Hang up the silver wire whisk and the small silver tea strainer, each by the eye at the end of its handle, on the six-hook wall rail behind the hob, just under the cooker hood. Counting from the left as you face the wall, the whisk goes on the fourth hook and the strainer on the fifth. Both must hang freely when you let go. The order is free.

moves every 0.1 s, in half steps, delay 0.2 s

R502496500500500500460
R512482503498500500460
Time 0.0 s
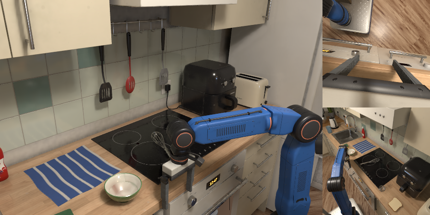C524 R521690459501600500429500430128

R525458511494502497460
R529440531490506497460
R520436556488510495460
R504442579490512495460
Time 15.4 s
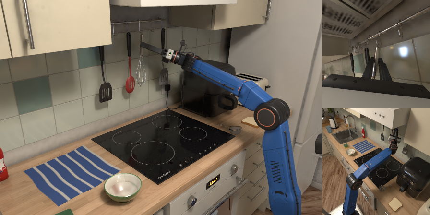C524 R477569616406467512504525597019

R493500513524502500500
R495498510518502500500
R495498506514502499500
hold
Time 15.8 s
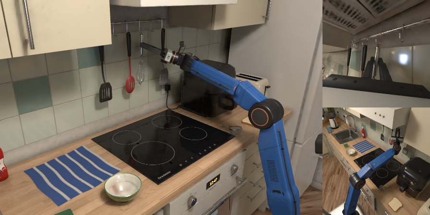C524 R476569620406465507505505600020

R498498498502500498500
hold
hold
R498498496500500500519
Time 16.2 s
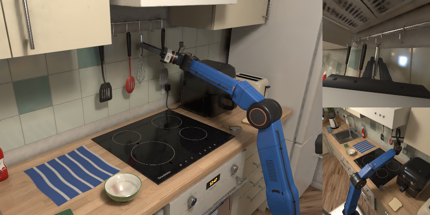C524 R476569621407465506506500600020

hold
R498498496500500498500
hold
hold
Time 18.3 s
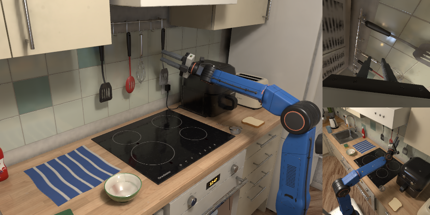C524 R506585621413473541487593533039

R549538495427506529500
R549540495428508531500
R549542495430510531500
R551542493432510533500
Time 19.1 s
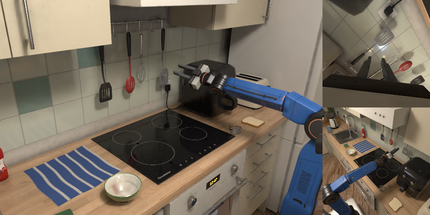C524 R527605620427494568444561445039

R550538485436520540500
R550538485438522540500
R550540487439522542500
R550542487439524542500
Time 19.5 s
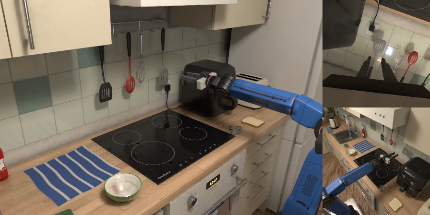C524 R539614618436507576424511435039

R552544487439526542500
R552542485441528542500
R552544487443530542500
R552544487443532542500
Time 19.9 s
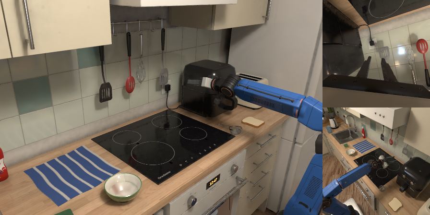C524 R549623615445523580420460456039

R552542485445534543500
R552542485446536541500
R552542485448538541500
R552540485450540541500
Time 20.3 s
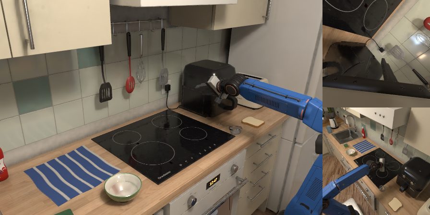C524 R560633613453540579434425499039

R552538483450542541500
R550538483450544539500
R550540481450546537500
R550540481452548537500
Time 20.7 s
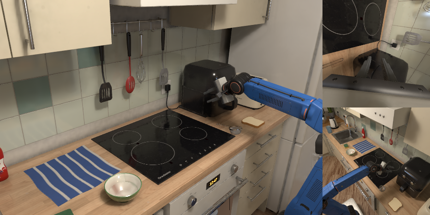C524 R572643610461556573466417545039

R550540481454552535500
R548542481454552534500
R548542481455554532500
R548540479455554530500
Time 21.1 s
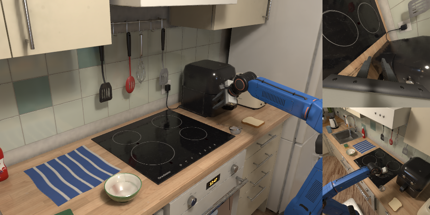C524 R582652606467570563511436576039

R548538479455554528500
R546536481457554526500
R540532482464548520500
R534526483470542515500
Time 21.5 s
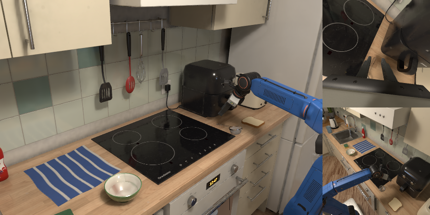C524 R593662602472582550554471579039

R526518487477534512500
R519512490483524508500
R511504495492512503500
hold
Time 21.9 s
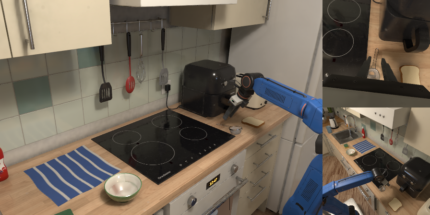C524 R600668599474589538579496561039

R500496498
hold
hold
R494520499
R490542501
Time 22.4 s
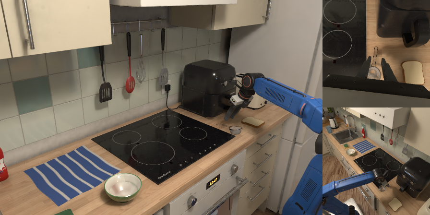C524 R601669599475590536582500557039

R490552501
R494550499500500500500
R496540500
R498528498
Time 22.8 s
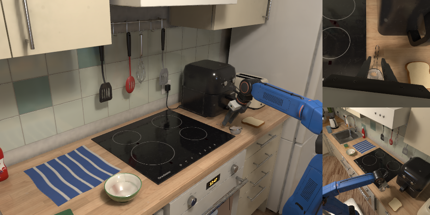C524 R599678599475590536582500557039

R500512498
hold
hold
hold
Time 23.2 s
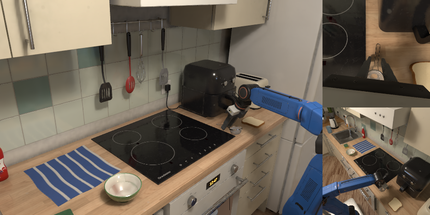C524 R599684599475590536582500557039

hold
hold
hold
hold
R500496500500500500462
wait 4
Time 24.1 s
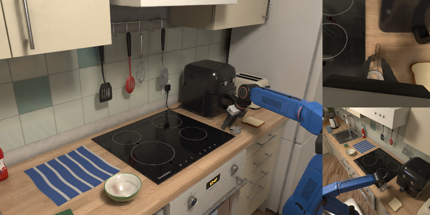C524 R599684600475590536582500557039

hold
hold
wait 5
R490466501504496504500
R473434505509492509500
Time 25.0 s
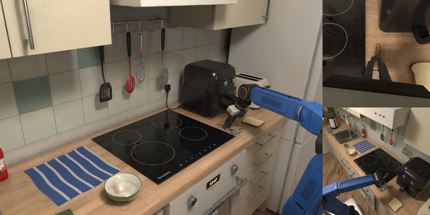C524 R599684600475590536582500557017

R453422511516488518500
R436426518523486527500
R429428523531486533500
R431430523535486534500
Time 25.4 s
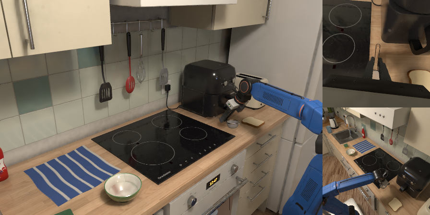C524 R592672602465584541578502562017

R433428521537488534500
R435424522539492534500
R435420522539494534500
R434414519537494534500
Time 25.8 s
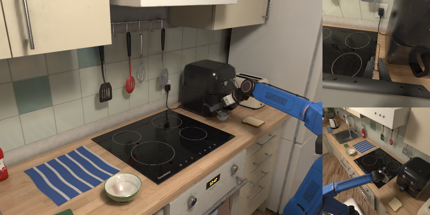C524 R577658607443562555571504570017

R428410517535496532500
R422408514535500532500
R430416513529502527500
R443424510522504522500
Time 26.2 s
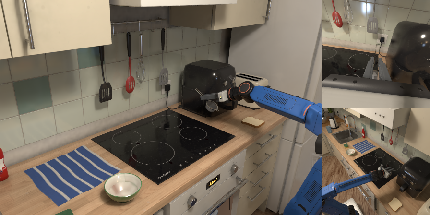C524 R562640612431532565569501573017

R449424507518506520500
R459440504515506514500
R476462500507504507500
R486472497504502504500
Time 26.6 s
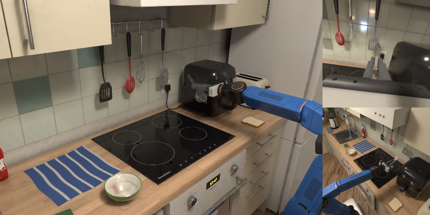C524 R550625615430511571571501570017

R488476497
R488480497502502502500
R488480497502502504500
R488478499504502504500
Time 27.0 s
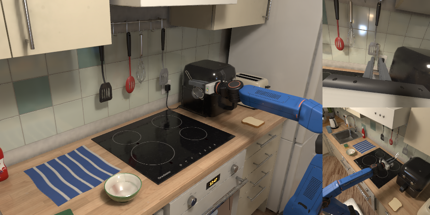C524 R546620616431507572572501569017

R488478499504502502500
R488480497504502502500
R488480497
R488480497502502504500
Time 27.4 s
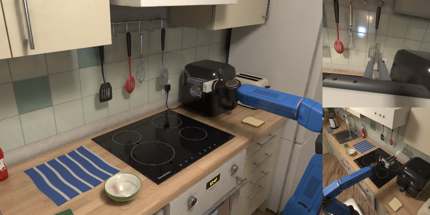C524 R544617616432504573573501568017

R488478497502502504500
R488476497504502502500
R488476497502502502500
R484474498500504502500
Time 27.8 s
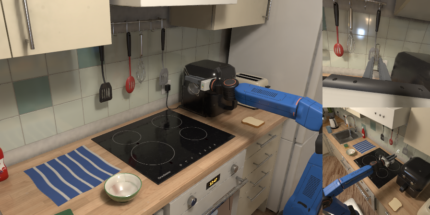C524 R541614616433502574574502567017

R480470498500506500500
R478466498498506500500
R478464496498504500500
R478464496500504500500
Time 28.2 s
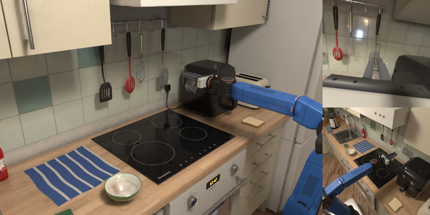C524 R537609616436500576576502564017

R478466498500504502500
R472450501500506500500
R455418503498510498500
R446396500494510495500
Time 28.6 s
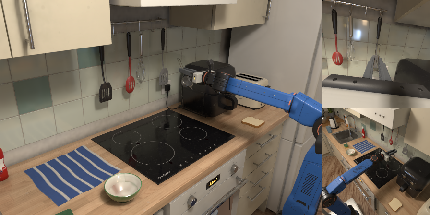C524 R532602617438501579579503562017

R444386498492508495500
R446384496495504493500
R442394498495500491500
R438408500495496493500
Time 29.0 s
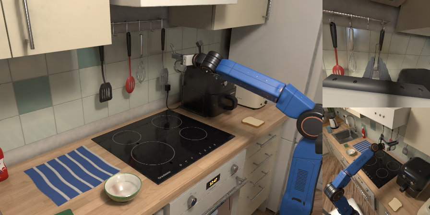C524 R521581617444507582583503556017

R437430508496494496500
R444452516500494498500
R460470522502496498500
R476482518
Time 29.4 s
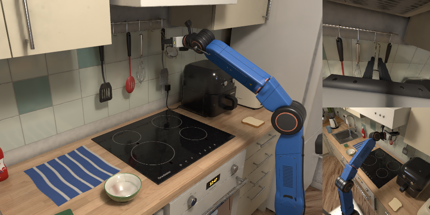C524 R507564618442515580581501559017

hold
R498494500
hold
hold
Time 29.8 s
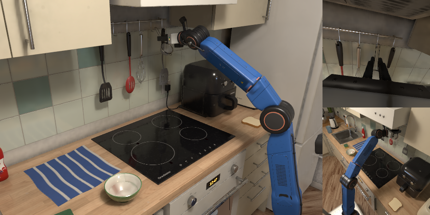C524 R503562622441514580580500560017

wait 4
R504496496
hold
R502494498
R500496498
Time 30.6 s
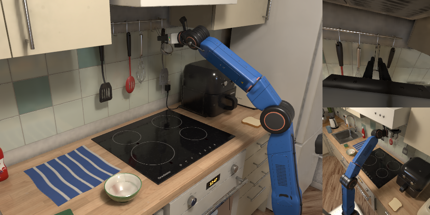C524 R503562622441514580580500560017

hold
R500494498
R498496502
R496496504
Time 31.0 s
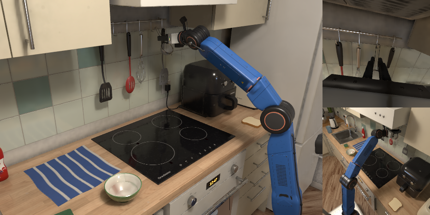C524 R503562622441514580580500560017

R496496504500502502500
R493496505
R493496505500500500500
R493498505
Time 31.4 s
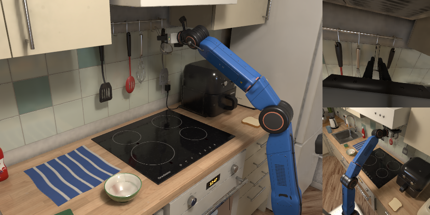C524 R502562623441514580581500559017

R496496504
R496496504
R496494504
R500496498
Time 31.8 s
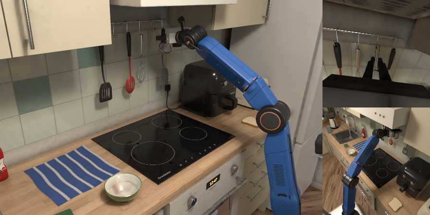C524 R500562624441514580581500559017

hold
hold
hold
hold
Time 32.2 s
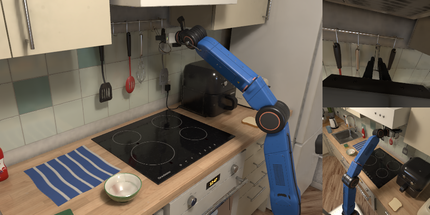C524 R500562625441514580581500559017

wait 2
R502498496
R502500496
R502500496
R502502496
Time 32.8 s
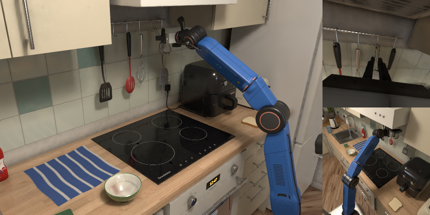C524 R500562625441514580581500559017

R502502496
R502502496
hold
R500498498
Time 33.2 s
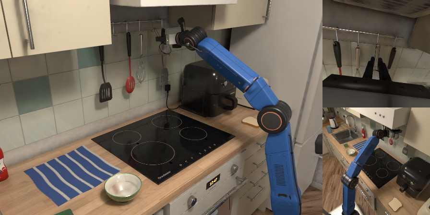C524 R500563624441514580581500559017

R500498498
hold
hold
R500500500504500502500
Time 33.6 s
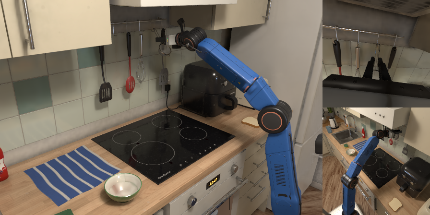C524 R500564624441514580581500559017

R500508502511500509500
R497512506521500514500
R495510510524500519500
R491510509522500518500
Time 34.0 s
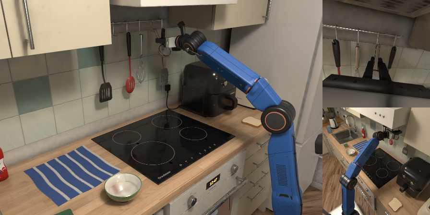C524 R500565625441507581581500559017

R491506507521500514500
R493502507519500512500
R493500507517500512500
R493500507515500512500
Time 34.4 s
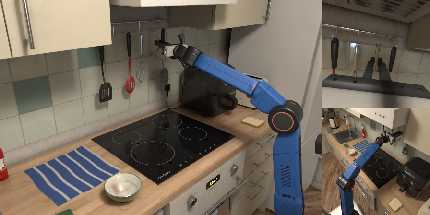C524 R498568628441487580581500559017

R493500507515500512500
R491498507515500512500
R491496507517500512500
R489496509521500514500
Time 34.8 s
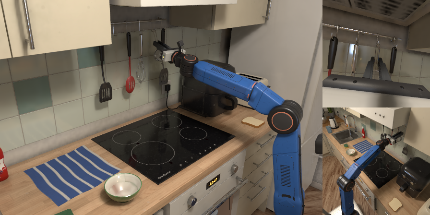C524 R497569630443474578581500559017

R489496511522500516500
R487496511522500516500
R489496511522500516500
R489500509519500514500
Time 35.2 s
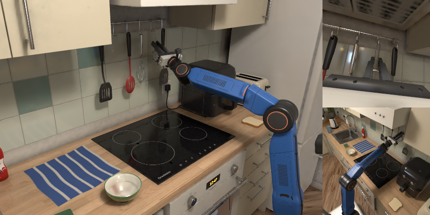C524 R494570633447458573581500559017

R493498505515500512500
R496496502
R500494498504500502500
hold
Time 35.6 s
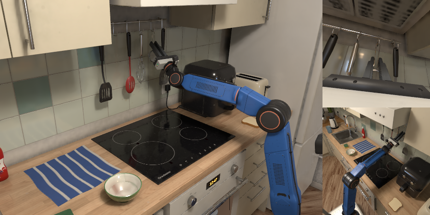C524 R492571635451445567581500559017

hold
R500496498500500500525
hold
hold
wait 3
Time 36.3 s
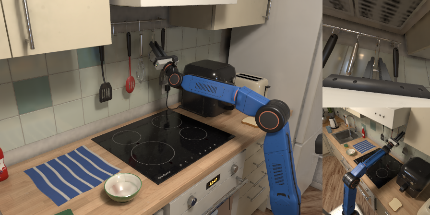C524 R492570635451444567581500559017

hold
hold
hold
R514500477
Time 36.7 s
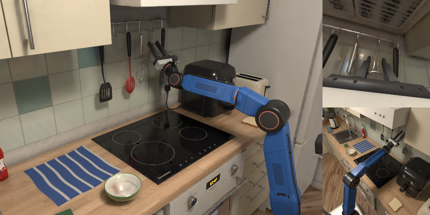C524 R492570635451444567581500559042

R527506456
R541508438
R543516436
R549514433
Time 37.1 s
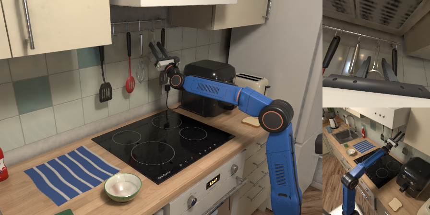C524 R495571631451444567581500559042

R547518436
R542516446
R535514457
R525508468
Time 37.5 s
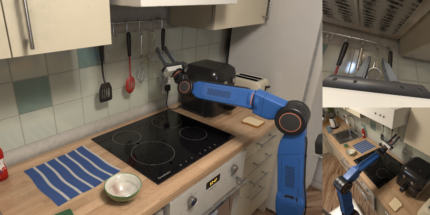C524 R505575617451444567581500559042

R518504478
R509502487
hold
hold
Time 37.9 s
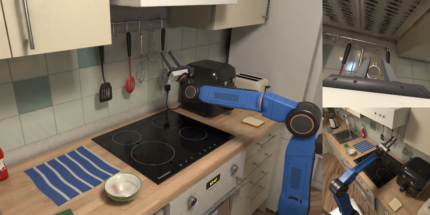C524 R510578610451444567581500559042

hold
hold
hold
hold
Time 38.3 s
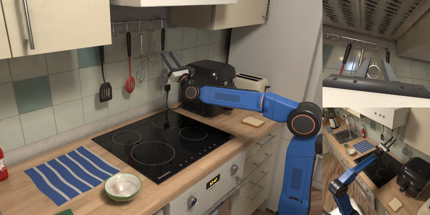C524 R511579610451444567581500559042

hold
hold
hold
hold
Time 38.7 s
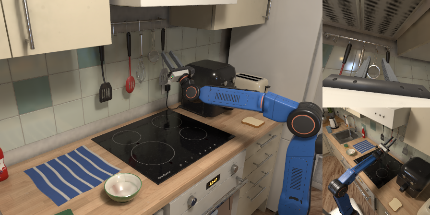C524 R511579610451444567581500559042

done
